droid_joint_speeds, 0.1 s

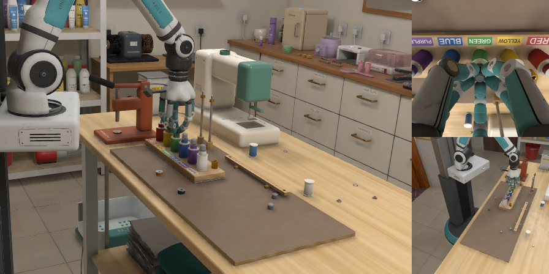R joints -22 15 124 0 40 -31, 456 158 914, 0 0 -100, 61 80 0, 15, tips 0 -16 146, 15 -5 146, 9 12 147, -9 13 147, -15 -5 146. Torso joints 653. Camera 179 -1447 1410, 21 93 -31, 98 -21 5

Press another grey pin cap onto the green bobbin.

[0.27, -0.14, -0.18, 0.00, 0.32, -0.28, 0.78, 0.000, -0.047, 0.001, 0.025, -0.011, -0.001, 0.015, 0.024, -0.001, -0.016, 0.021, 0.000, -0.038, -0.005, 0.001, 0.000]
